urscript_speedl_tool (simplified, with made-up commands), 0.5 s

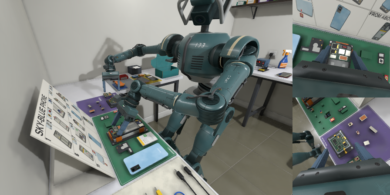R -241 370 868, 8 82 -57, -99 -1 -15, 83. L -143 405 509, -51 81 -30, -51 0 86, 67. Base. Camera 454, -1 45 89, 100 2 0

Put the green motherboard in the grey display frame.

right: speedl(in_tool([0.000, 0.000, 0.000, 0.00, 0.00, 0.00]), a=5)
right: rq_move(62)
left: speedl(in_tool([-0.001, 0.000, 0.002, 0.00, 0.00, 0.00]), a=5)
left: rq_move(88)
set_base([0.000, 0.000, 0.000])
